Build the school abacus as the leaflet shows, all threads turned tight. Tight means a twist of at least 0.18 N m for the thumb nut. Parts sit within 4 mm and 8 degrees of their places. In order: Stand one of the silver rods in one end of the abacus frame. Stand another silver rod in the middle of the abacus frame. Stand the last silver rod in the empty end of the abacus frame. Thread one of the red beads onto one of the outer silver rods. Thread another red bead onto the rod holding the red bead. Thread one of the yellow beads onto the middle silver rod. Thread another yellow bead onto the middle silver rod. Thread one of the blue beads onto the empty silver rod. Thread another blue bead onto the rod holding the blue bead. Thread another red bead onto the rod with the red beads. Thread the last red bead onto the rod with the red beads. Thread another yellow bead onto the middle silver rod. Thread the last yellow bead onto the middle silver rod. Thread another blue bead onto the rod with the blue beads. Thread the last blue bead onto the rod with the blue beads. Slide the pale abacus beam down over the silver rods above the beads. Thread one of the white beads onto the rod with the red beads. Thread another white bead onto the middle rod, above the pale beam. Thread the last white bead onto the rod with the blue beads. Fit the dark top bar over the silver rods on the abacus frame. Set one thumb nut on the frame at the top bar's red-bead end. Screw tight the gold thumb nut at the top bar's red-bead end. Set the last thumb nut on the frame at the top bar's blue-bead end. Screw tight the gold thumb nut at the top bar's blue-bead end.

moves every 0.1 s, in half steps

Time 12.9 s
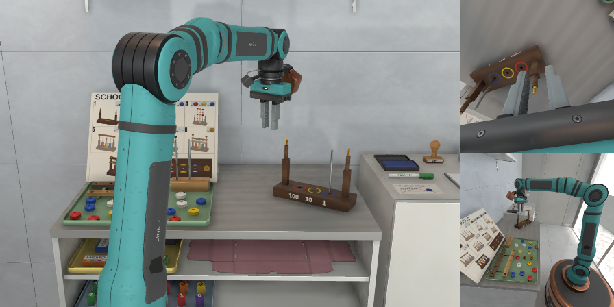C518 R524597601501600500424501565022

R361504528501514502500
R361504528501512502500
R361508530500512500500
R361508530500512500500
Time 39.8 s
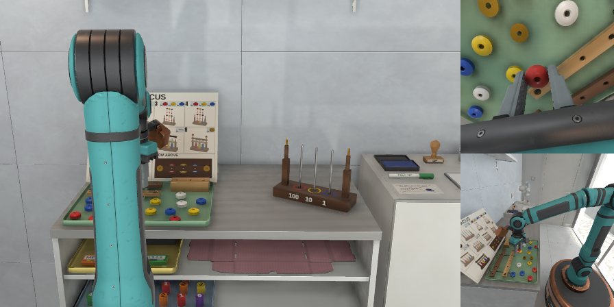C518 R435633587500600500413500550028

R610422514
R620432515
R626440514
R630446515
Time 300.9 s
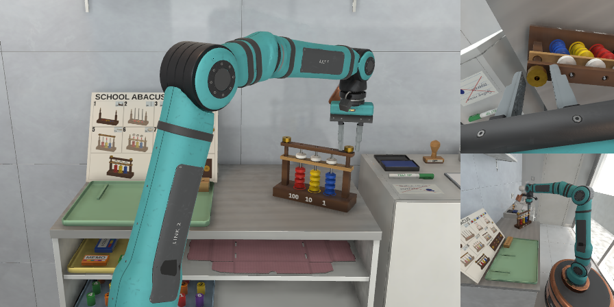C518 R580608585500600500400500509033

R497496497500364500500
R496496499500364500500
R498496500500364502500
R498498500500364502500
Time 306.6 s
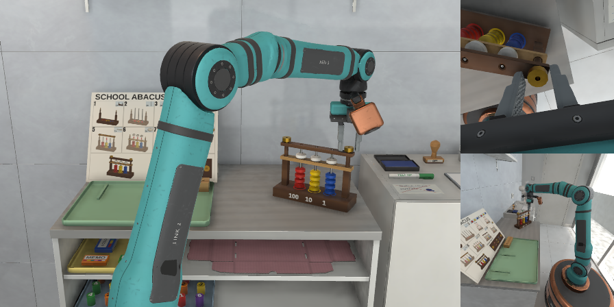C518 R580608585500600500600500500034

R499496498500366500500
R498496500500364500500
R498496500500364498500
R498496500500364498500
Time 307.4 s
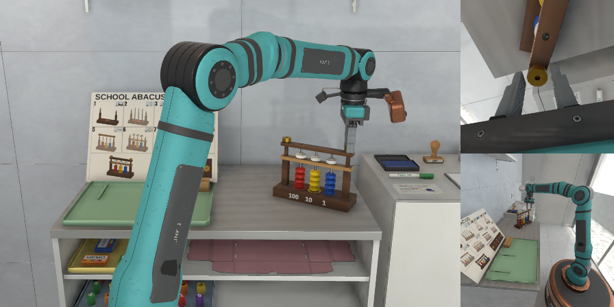C518 R580608585500600499497501600034

R496496499500364500500
R496496499502364500500
R499496498502366500500
R499496498502366500500
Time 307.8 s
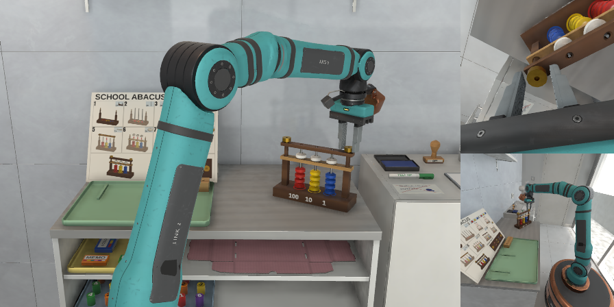C518 R580608585500600500426500567034

R499496498500364500500
R498496500500364500500
R498498500500364500500
R498498500502366500500
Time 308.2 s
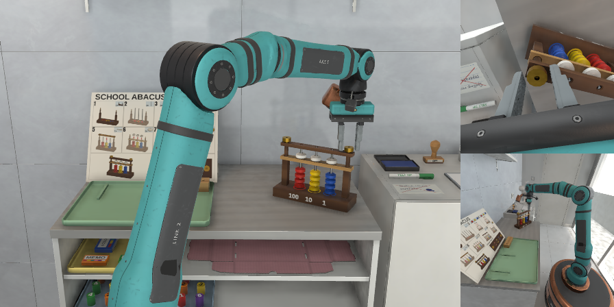C518 R580608585500600500400500492034

R498498500502366500500
R499496498500364500500
R499496498500364500500
R497496497500364500500
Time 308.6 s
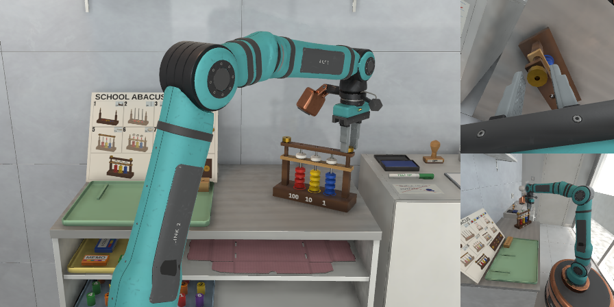C518 R580608585500600500436501423034

R496496499500366500500
R496498499498366500500
R498498500498380500500
R498498500498398500500
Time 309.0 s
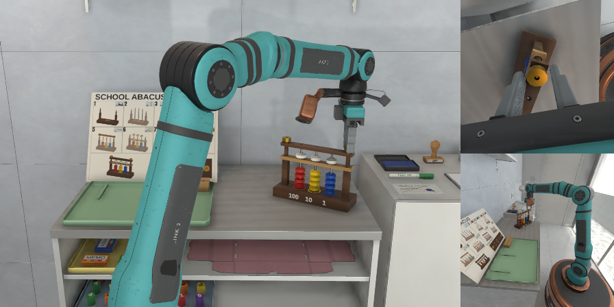C518 R580608585500600500507500400034

R498496500500432500500
R498496500500464500466
hold
hold
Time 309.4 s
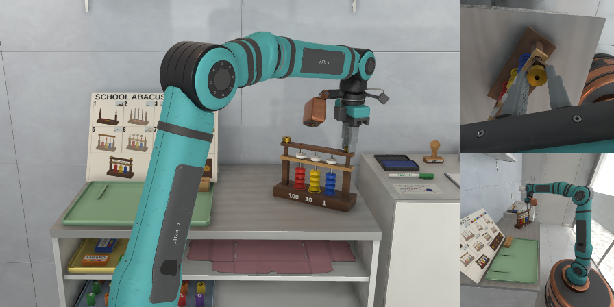C518 R580608585500600500530500404024

hold
R499498498500502500500
R499498498500524500500
R499498498500552500500
R499498498500586500500
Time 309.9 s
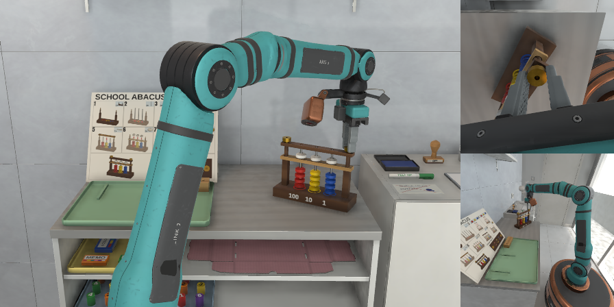C518 R580608585500600500518500402024

R498498500500612500500
R498498500500628500500
R499498498500634500500
R499498498500636500500
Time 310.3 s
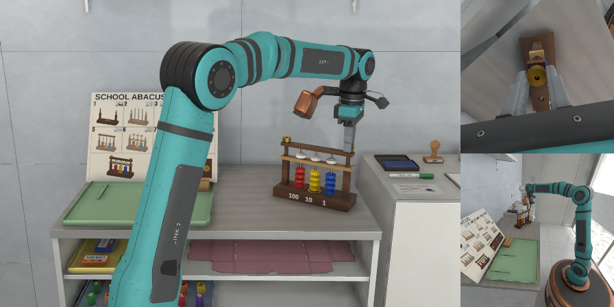C518 R580608585500600500450500413024

R499498498500636500500
R497498497500636500500
R497498497500636500500
R497498497500636500500
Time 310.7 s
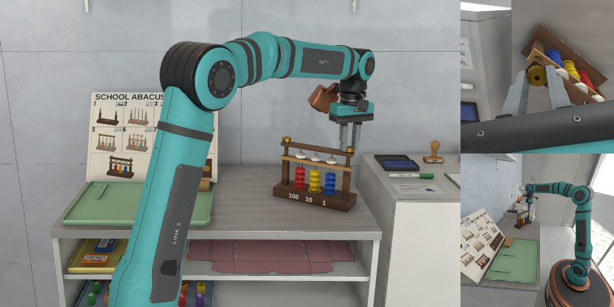C518 R580608585500600500403500477024

R497498497500636500500
R497498497500636500500
R497498497500636500500
R497498497500636500500
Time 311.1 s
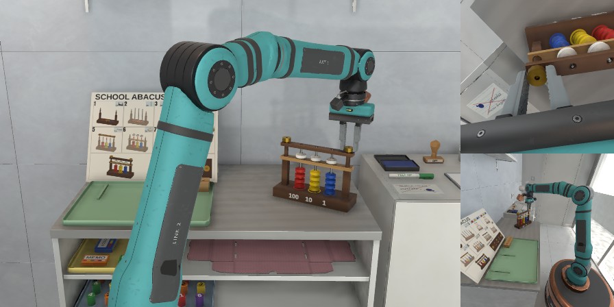C518 R580608585500600500416500554024

R497498497500636500500
R497498497500636500500
R497498497500636500500
R496498499500636500500
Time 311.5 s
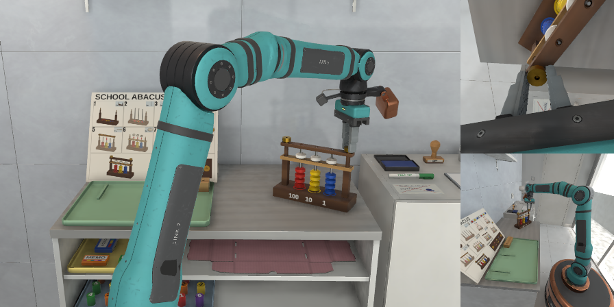C518 R580608585500600500481500598024

R496498499500636500500
R496498499500638500500
R499498498500638500500
R499498498500638502500
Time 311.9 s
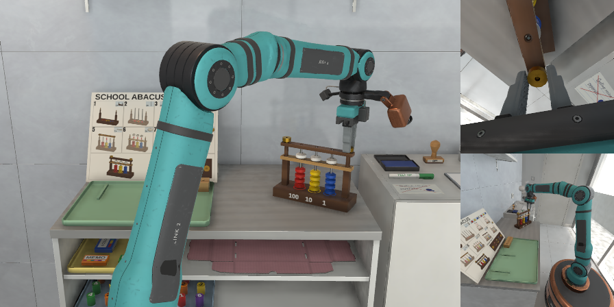C518 R580608585500600500558499582025

R499498498500638502500
R497496497498640501500
R497496497498638500500
R496496499500628500500
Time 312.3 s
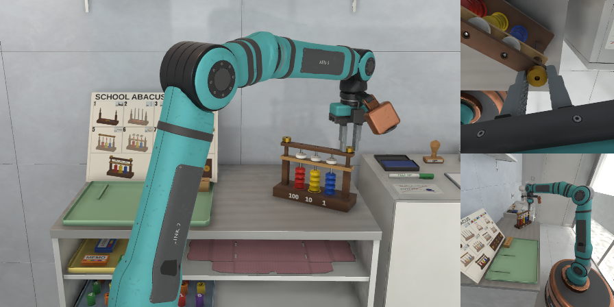C518 R580608585500600500599500515025

R496496499500612500500
R496496499500580502500
hold
hold
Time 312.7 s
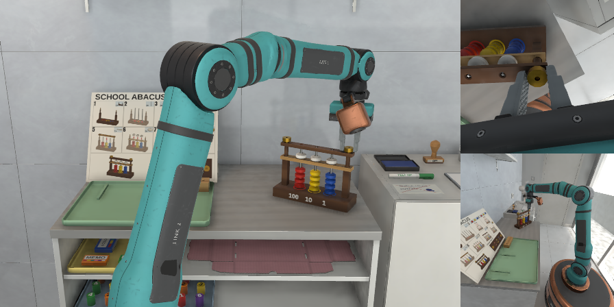C518 R580608585500600500593500463025

R498498500500506500500
hold
hold
R498498500502502500510
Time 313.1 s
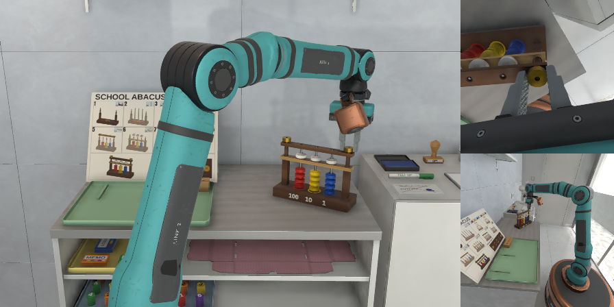C518 R580608585500600499592500461024

R498498500502500500509
hold
R497496497500500500500
R497492497
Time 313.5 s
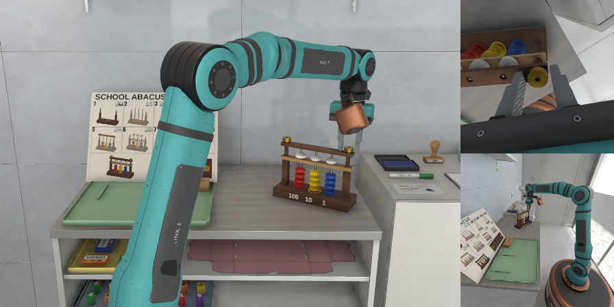C518 R580608585499600500592501461033

R499474498
R497452497
R490426489
R478410478
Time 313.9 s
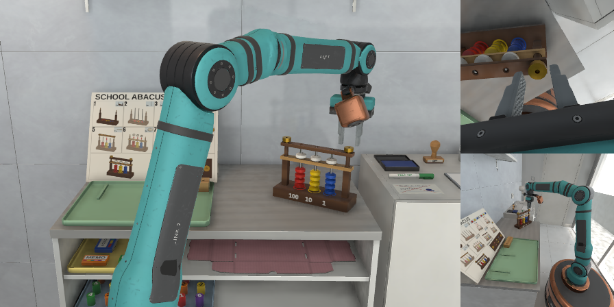C518 R580602584499600500592500461033

R462402462
R447406446
R437412436
R436426433
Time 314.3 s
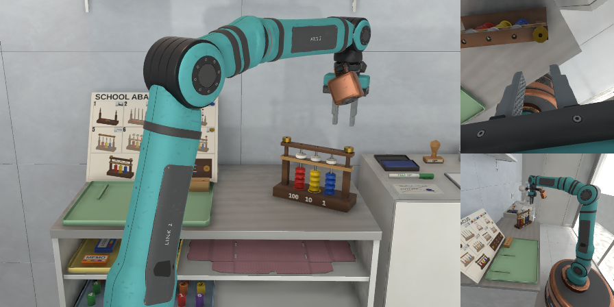C518 R573586577500600500592500461033

R446452444
R459478457
R477492476
R488498489
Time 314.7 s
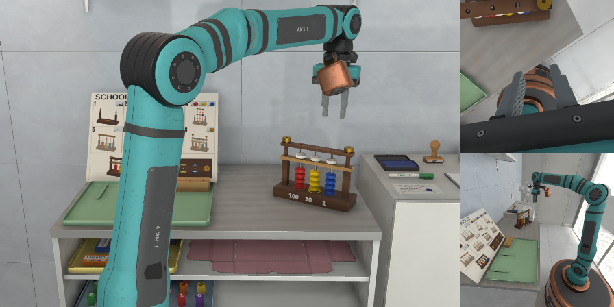C518 R565580569500600500592500461033

R495498497
hold
hold
hold
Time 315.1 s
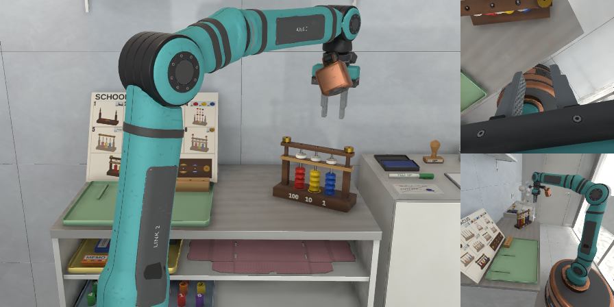C518 R565580568499600500592500461033

hold
hold
hold
hold
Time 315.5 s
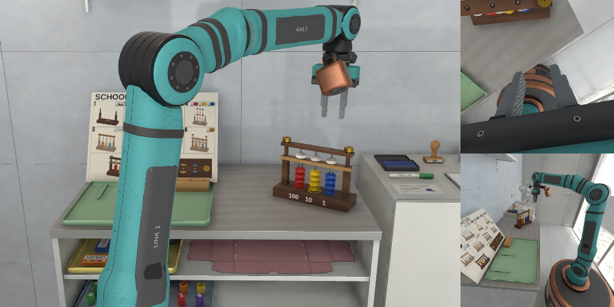C518 R565580568499600500592500461033

done
